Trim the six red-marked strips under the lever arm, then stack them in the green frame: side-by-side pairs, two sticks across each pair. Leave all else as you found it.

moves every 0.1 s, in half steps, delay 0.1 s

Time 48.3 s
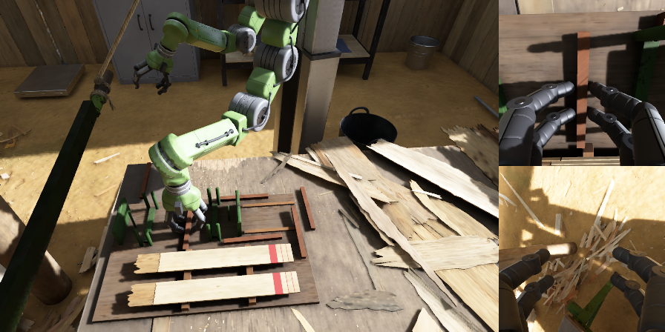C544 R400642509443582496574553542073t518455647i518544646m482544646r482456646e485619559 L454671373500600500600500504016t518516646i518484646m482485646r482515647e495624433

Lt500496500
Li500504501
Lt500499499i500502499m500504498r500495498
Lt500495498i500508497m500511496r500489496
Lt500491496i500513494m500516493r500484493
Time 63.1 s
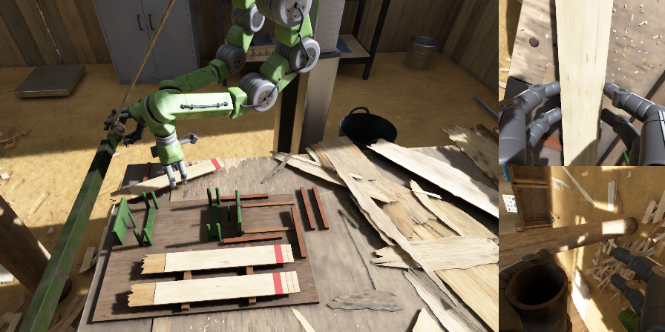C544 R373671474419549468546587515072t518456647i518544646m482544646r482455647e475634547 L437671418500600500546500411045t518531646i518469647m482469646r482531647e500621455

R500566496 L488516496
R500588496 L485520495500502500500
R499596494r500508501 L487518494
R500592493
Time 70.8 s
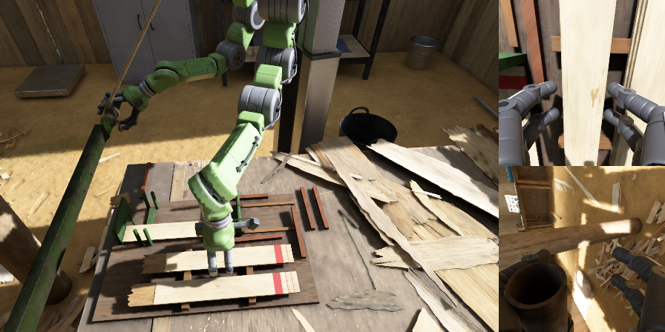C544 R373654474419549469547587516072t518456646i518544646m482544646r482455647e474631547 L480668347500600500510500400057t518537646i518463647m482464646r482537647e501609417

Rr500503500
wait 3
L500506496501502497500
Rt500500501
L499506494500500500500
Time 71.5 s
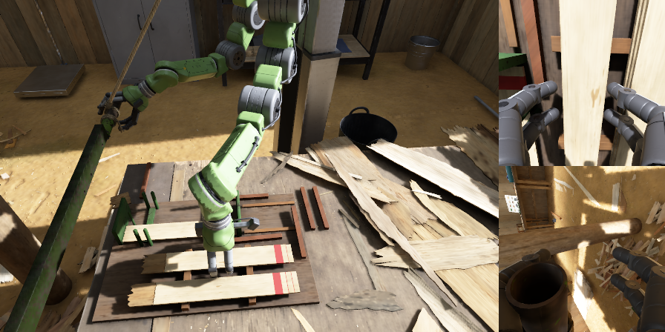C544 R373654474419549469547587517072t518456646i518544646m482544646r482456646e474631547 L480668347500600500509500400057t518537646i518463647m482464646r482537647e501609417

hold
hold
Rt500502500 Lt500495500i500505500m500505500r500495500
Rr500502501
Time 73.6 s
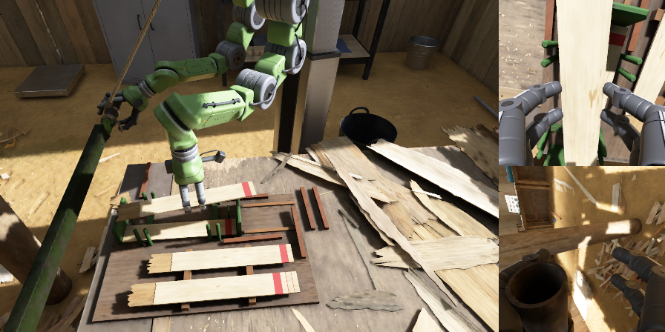C544 R373654474419549469547587517073t518455647i518544646m482544646r482456647e474631547 L459650381501600499525499403046t518531647i518469646m482469646r482531646e499609438

L439508593503484501500
L440512590503486501500e510506552
Rt500502500 L442522589503486501500e513510548
R498528497 L446542581503486501500
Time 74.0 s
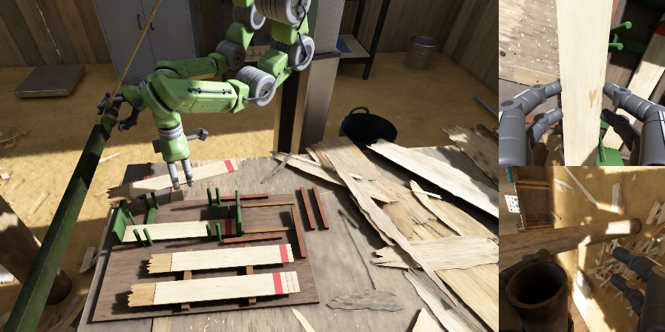C544 R373654474419549469547587517073t518455647i518544646m482544646r482456647e474631547 L447651400500600499535499406046t518531647i518469646m482469646r482531646e498612448

R499552498 L455564569502488499500
R499576498 L464576552502490499500
R498590497 L472576535501492502500
R498586497r500503500 L481564523501494502500
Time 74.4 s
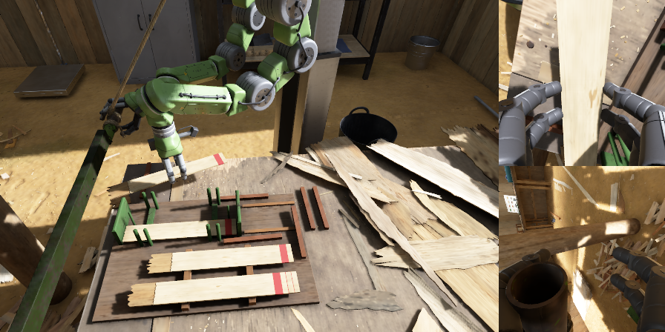C544 R373661474419549469547587516072t518456647i518544646m482544646r482455647e474632547 L439663414501600500543499410046t518531647i518469646m482469646r482531646e498619453

R499574498t500501500 L488550514
R498554497 L490534506501498502500
hold
Rr500505501 L496508498
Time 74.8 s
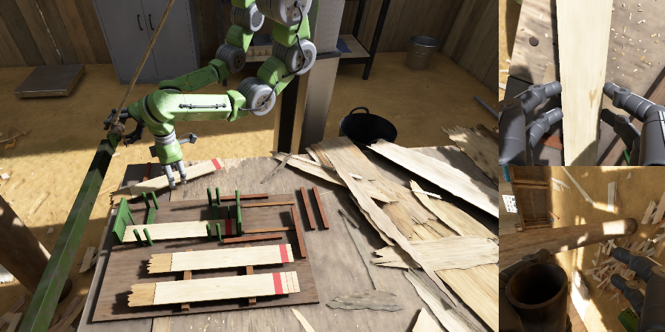C544 R373671474419549468546587516072t518456647i518544646m482544646r482454646e474634547 L437671417500600500545500411046t518531647i518469646m482469646r482531646e499624455

hold
Rr500506501
R499534498 L492512495
R500556496 L485520495
R500580496r500507501 L484520493
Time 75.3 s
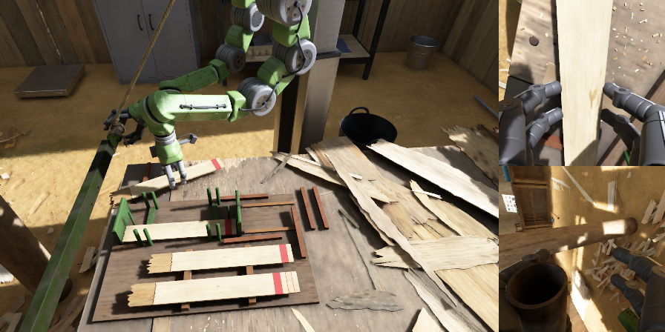C544 R373671474419549468546587516073t518455647i518544646m482544646r482454646e474634547 L437671417500600500546500411046t518531647i518469646m482469646r482531646e499625455

R499594494 L490514495499500498500
R499594494
R499586494r500508501
R499572494 L495506496
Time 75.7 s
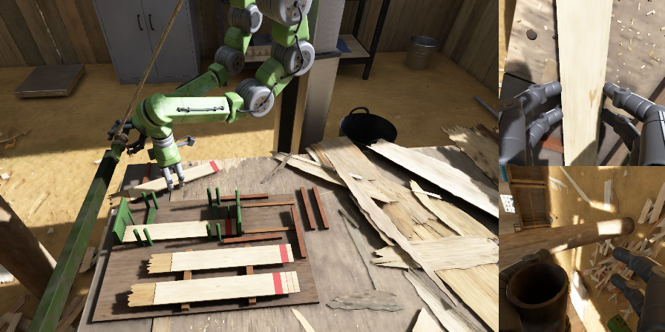C544 R373684473419549468546587515072t518456647i518544646m482544646r482454646e473636546 L435673417500600499545499411046t518531647i518469646m482469646r482531646e498625454

R500560496r500509501
R500548496r500510501
hold
R499532498r500511502
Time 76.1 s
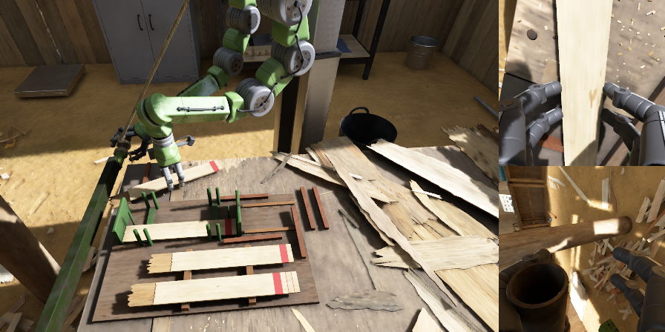C544 R373691473419549467547587514072t518456647i518544646m482544646r482453646e472637544 L435673417500600499545499411046t518531647i518469646m482469646r482531646e498625454

R499528498
Rr500512502
hold
R499516498r500513501 L497496490500502500500
R498494501r500514501 L500478484499506498500
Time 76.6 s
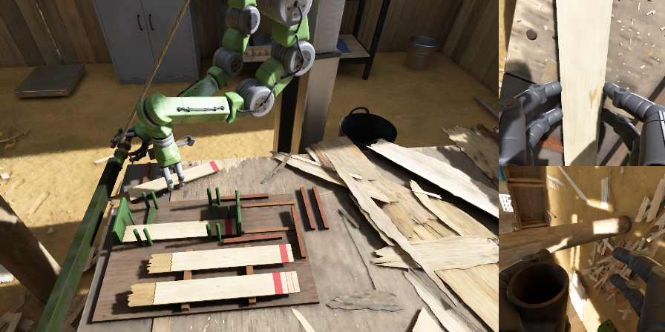C544 R373691473419549467547587514072t518456647i518544646m482544646r482453647e471637544 L435673417500600499545499411046t518531647i518469646m482469646r482531646e498625454

R498462501 L504454472496512498500
R498436504 L510434462491518496500
R499422503 L513428448488522496500
R498418501 L517434431488526496500
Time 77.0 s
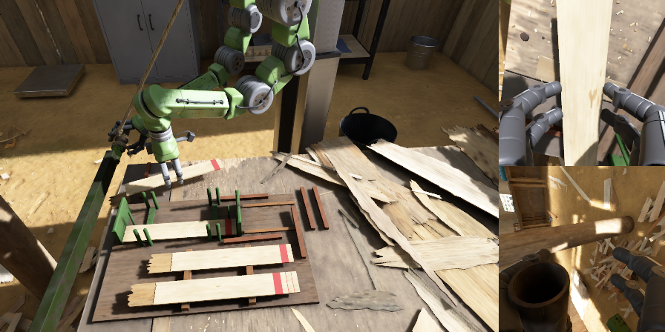C544 R373680473419549467547587515072t518456647i518544646m482544646r482457647e474636546 L437663412501600496538495408046t518531647i518469646m482469646r482531646e497621453

R498424501 L520454418488528496500
R499434498 L524476408487528494500
R499452498r500507500 L525494413488524496500
R499468498r500506500 L522504424489518497500
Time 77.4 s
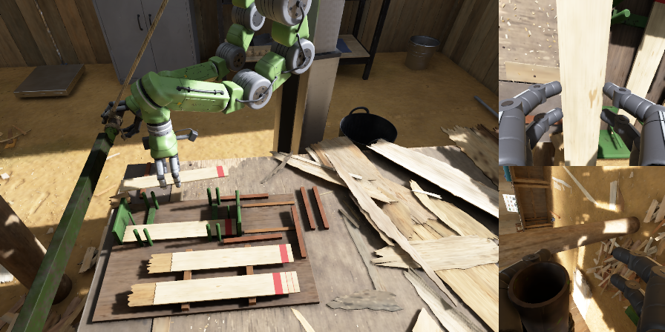C544 R373661474419549468547587516072t518456647i518544646m482544646r482460647e475632547 L442652397502599487520486403046t518531647i518469646m482469646r482531646e496615448

R499484498r500504500 L515512440492512498500
R499500498r500503500 L510514454495508499500
Rr500502501 L504514472
Rt500499500r500501501 L501510486497502499500
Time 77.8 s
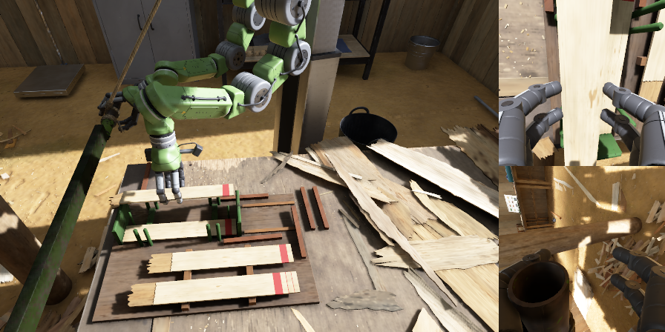C544 R373654474419550469547587516072t518456647i518544646m482544646r482460647e474631547 L446653384502598481509481402046t518531647i518469646m482469646r482531646e495615445

Rr500500501
Rr500501500
R499514498r500501500
Rr500501500
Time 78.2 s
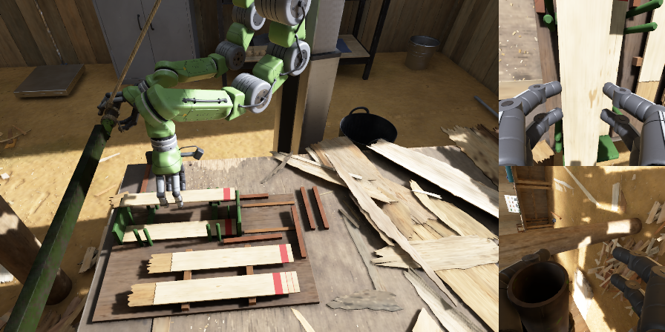C544 R373654474419550469547587516073t518455647i518544646m482544646r482457647e474631547 L446653383502598480508480402046t518531647i518469646m482469646r482531646e496615445

Rt500501500
Rr500502500 L496504498
Rr500502500
L496506498
Rr500502500
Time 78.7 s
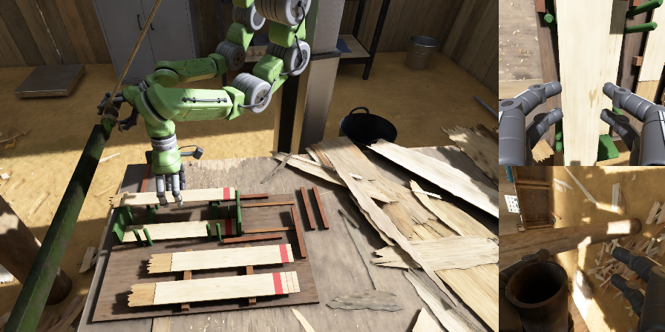C544 R373654474419550469547587517073t518455646i518544646m482544646r482456647e474631547 L446653383502598480509480402046t518531647i518469646m482469646r482531646e495615445

hold
L495510496
L495528496
L498550497502500499500
